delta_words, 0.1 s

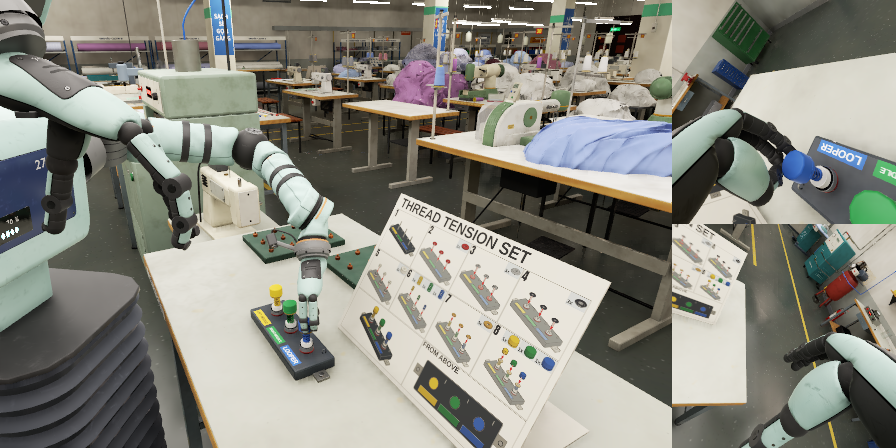R -153 113 290, 0 100 0, 99 0 -15, 81, tips 13 -10 103, 18 89 104, 3 90 105. L -52 458 678, 2 100 -4, -8 4 100, 0, tips 1 -44 95, 20 -54 105, 5 -47 103. Base. Camera 1336, 0 37 93, 100 1 0

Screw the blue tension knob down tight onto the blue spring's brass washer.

R left 1 tipaway 0 L left 6 up 1 away 1 tipaway 1 cw 2 tipleft 1 open 2t510514508i500498501m499497502 B500500500
